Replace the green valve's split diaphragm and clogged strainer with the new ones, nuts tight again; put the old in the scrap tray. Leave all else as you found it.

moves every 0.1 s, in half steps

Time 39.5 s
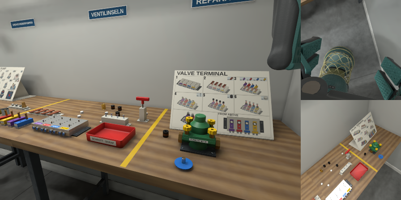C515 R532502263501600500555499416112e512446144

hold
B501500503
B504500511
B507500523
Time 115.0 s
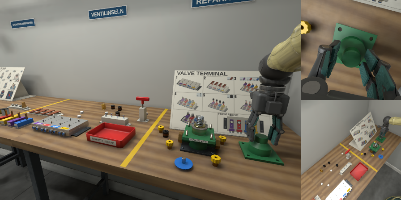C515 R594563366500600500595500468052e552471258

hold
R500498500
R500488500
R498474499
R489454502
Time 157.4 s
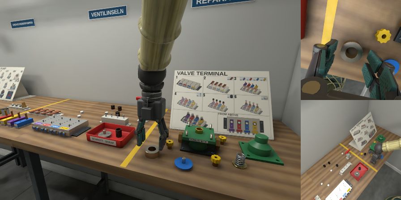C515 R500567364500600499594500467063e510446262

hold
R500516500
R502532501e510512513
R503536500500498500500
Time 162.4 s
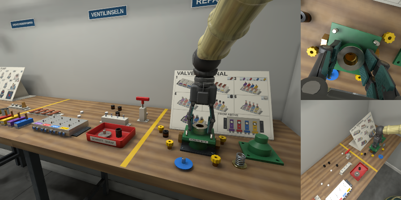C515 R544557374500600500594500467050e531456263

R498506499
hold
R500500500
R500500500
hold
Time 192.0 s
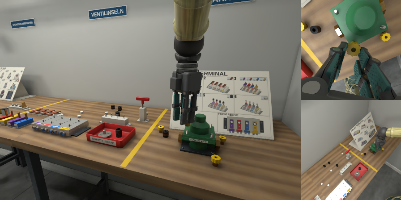C515 R527546367500600500544500410026e504441258

R498510499
R498510499
R498510499
R500512500
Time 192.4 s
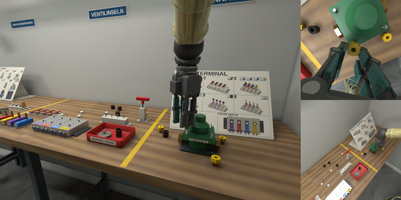C515 R527548366500600500544500410026e504442259

R500512500
R500512500
R498510499
R498510499
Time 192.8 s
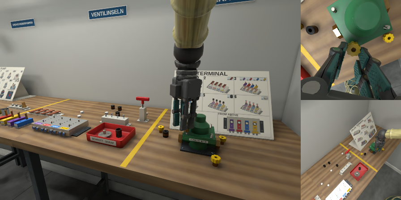C515 R527551366500600500544500410026e505442259

R499510502
R499508502
hold
hold
R500500500
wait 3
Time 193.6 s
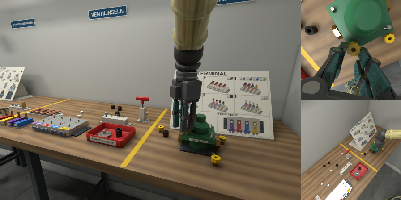C515 R527552366500600500544500410026e505443260

R499500502500500500510
R499502502500500500504
R496504499
R486502499
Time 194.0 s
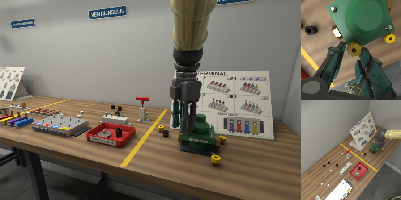C515 R527553367500600500544500410030e505443260

R480500497
R488500489
R507500490
R535500504
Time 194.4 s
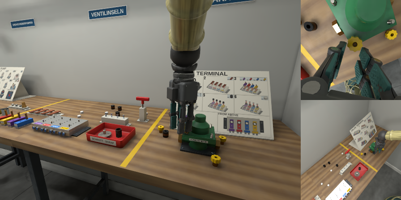C515 R525553365500600500544500410031e504442259

R546500519
R529500522
R496500515
R462498497
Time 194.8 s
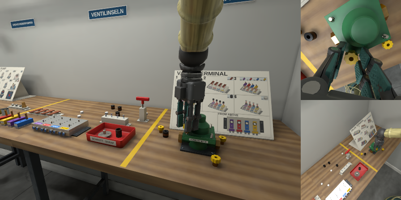C515 R530553369499600500544500410031e506445262

R454498481
R470498477
R501498486
R535500504
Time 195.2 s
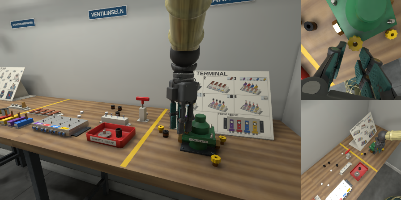C515 R525553365500600500544500410031e503442259

R547500520
R529500522
R496500515
R462498497e484492498
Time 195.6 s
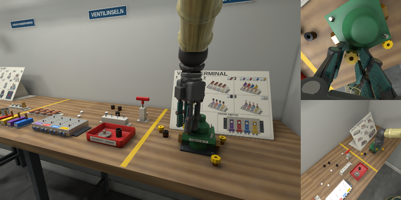C515 R530553369499600500544500410031e506444262

R454498481e479484484
R471498478e487486480
R501500486e502494487
R533502502e520508503
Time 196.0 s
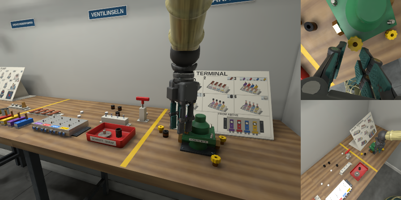C515 R525553365500600500544500410031e503442259

R546502519e528518516
R528500523e516516519
R496500515e496506515
R465498496e478492499
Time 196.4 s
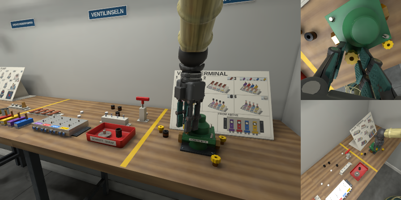C515 R530553369500600500544500410031e507444262

R454500481e474484485
R470498477e484486481
R501498486e502494487
R535500504e522508504
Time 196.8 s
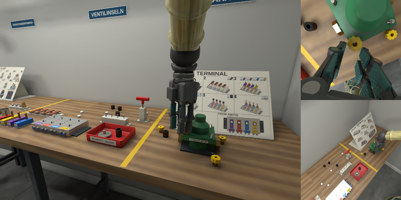C515 R525553365500600500544500410031e503442259

R546502519e527518518
R528502523e516516519
R496500515
R465498496
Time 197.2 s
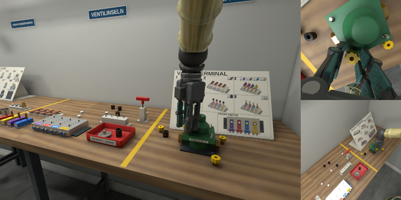C515 R530553369500600500544500410031e507445262

R453498480
R468498479
R501498486
R535502504
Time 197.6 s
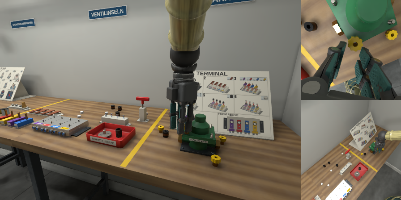C515 R525553365500600500544500410031e503442259

R546502519
R528502523
R496500515
R465498496
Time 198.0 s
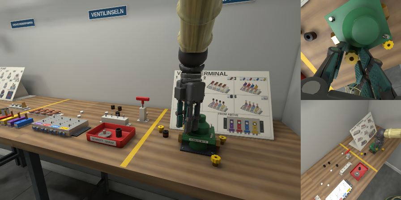C515 R530553369500600500544500410031e506445263

R453498480
R468498479
R493498482
hold
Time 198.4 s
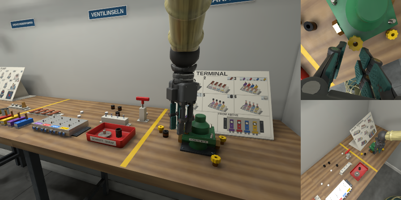C515 R525553365500600500544500410030e502442259

hold
R527498510e521510508
R547500520e531518518
R536500525e518516519
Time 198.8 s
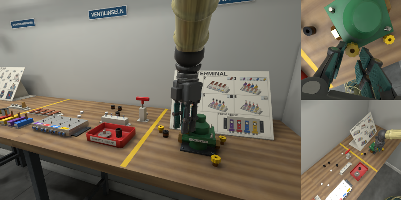C515 R529553367500600500544500410031e506443261

R504500518e501510516
R468500499e482496501
R453500482e472484487
R464500478e480484483
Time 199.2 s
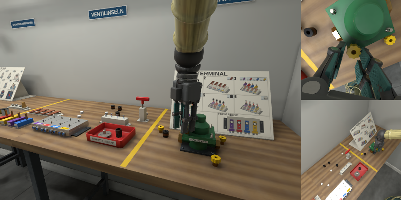C515 R526553367500600500543500410031e504443261

R495498484e499492484
R528500499e518506499
R547500518e529516514
R533502522e518516519
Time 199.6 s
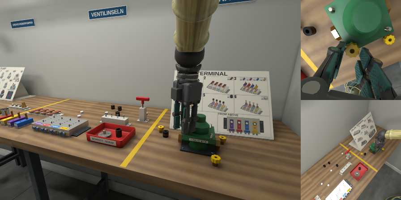C515 R529553367500600500544500410031e506444261

R504500518e500510517
R470498500e482496501
R453498482e472482487
R464498478e482484481
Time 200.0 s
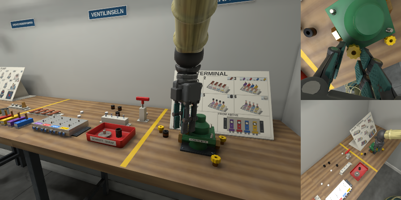C515 R526554367500600500543500410031e504443261

R493498482e499492484
R528502499e518506499
R547502518e528516516
R533502522e517516520
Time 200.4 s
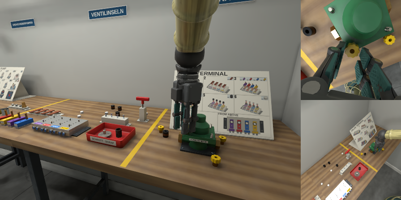C515 R529554367500600500544500410031e506444261

R504500518e500508517
R470498500e482496501
R453498482e472484487
R464498478e482484481
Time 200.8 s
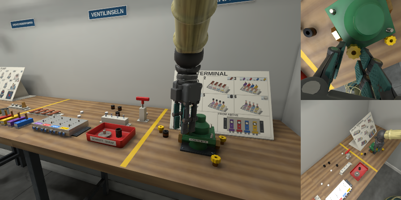C515 R526554367500600500543500410031e504443261

R493498482e499490484
R524502498e516504499
R538500516e523514512
R530502520e514514518
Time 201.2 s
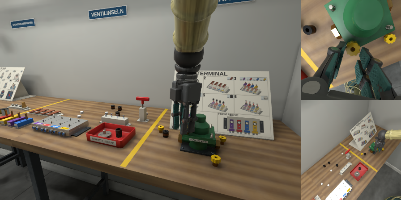C515 R528554367499600500544501410031e506443261

R504502515e498508513
R476498502e483496502
R466498489e479488492
R475498484e488488486
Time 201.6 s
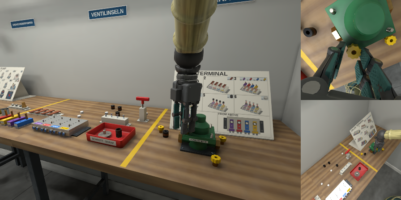C515 R527554367500600500543500410031e504443261

R491498486e500492487
R508500496e507500498
R512500507500500500489e508506506
R508500509
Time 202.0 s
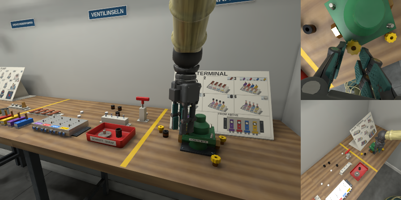C515 R526554366500600500544500410027e504443261

hold
hold
hold
R503500502500500500490
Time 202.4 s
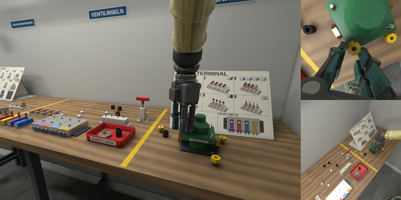C515 R526554366500600500544500410026e505443261

hold
hold
R504500505501510498500
R502500507501522498500
R502500507501528498500
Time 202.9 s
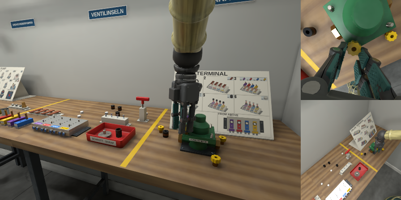C515 R526554367500600500537500407026e503443262

R502500507501528498500
R502500507501528498500
R502500504501526498500
R502500504501518498500
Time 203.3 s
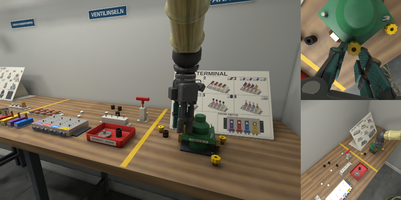C515 R526554367500600500520500402026e498443263

hold
hold
R500500500500500500500
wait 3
R500500500500500500510
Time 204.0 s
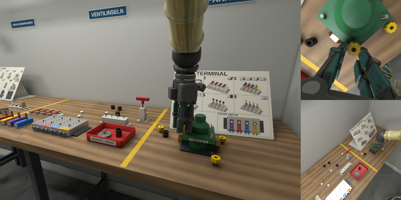C515 R526554368500600500517500402026e498443264

hold
hold
hold
R500498500
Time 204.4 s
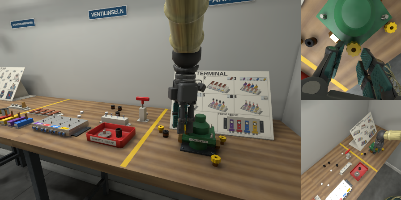C515 R526554368500600500517500402036e498443264

R502482501500502500500
R503462502
R518442506500500500500
R539432512500494500500
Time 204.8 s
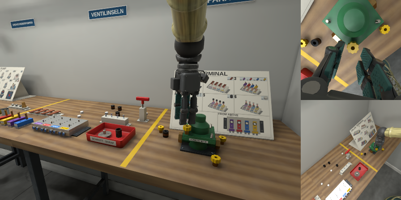C515 R529544369500600500517500401036e498442262

R568444523500488500500
R596468532500482500500
R612496537500480500500
R615518536500478500500
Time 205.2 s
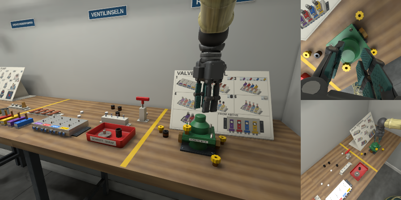C515 R550539375500600500530500405036e510447265

R603550532501480498500
R584582528501484498500e568562539
R566598522501488498500e560560537
R552596517501490498500e545552534
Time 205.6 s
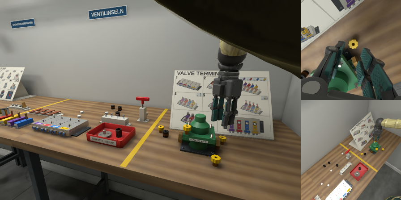C515 R567555381499600500541500409036e525460273

R534576511501492498500e531540526
R522554507
R512530504501498498500
hold
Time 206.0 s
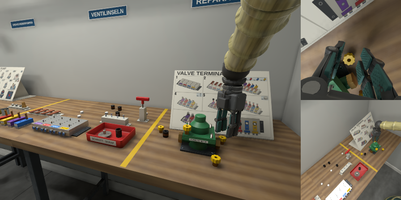C515 R572565382500600500544500410036e530467277

hold
hold
R500512500
R500524500
